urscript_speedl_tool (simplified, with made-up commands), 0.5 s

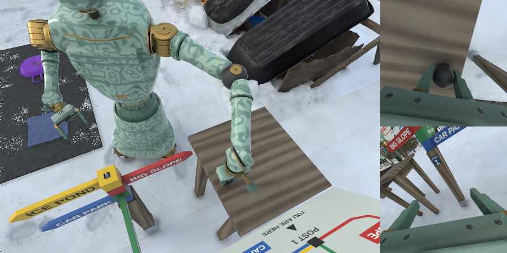R -557 870 567, 65 31 -69, -76 28 -59, 110. L 161 788 281, 0 100 0, -94 0 -34, 40. Base. Camera 1565, 1 83 56, 100 -1 0

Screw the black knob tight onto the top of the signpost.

right: speedl(in_tool([0.000, 0.000, 0.000, 0.00, 0.00, 0.00]), a=5)
right: rq_move(0)
left: speedl(in_tool([-0.009, 0.039, -0.179, 0.00, 0.00, -0.29]), a=5)
left: rq_move(186)
set_base([0.000, 0.000, 0.000])
